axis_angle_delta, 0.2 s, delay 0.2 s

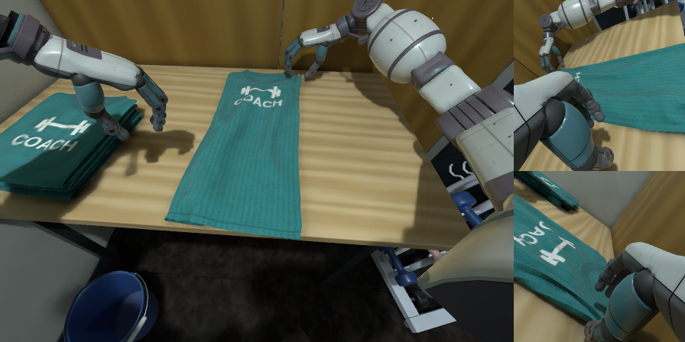R 831 -557 43, 21 23 -95, 58 75 31, 52, tips 21 21 153, 30 94 154, 6 94 154. L 651 3 143, 1 0 -100, -1 100 -1, 45, tips 21 -26 154, 30 -91 155, 6 -91 155. Base. Head -30 52. Camera 243 -38 420, 53 -31 -79, -50 -87 0

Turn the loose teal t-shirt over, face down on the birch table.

right position: -0.4 -0.5 1.6; rotation: -0.79 0.45 -0.42 0.6; gripper: 5.2; thumb: 0.0 -0.1 0.0; index: 0.0 0.0 0.0; middle: 0.0 0.0 0.0
left position: 0.0 0.0 0.0; gripper: 4.5; thumb: 0.0 0.0 0.0; index: 0.0 0.0 0.0; middle: 0.0 -0.1 0.0
base: 0.0 0.0 0.0
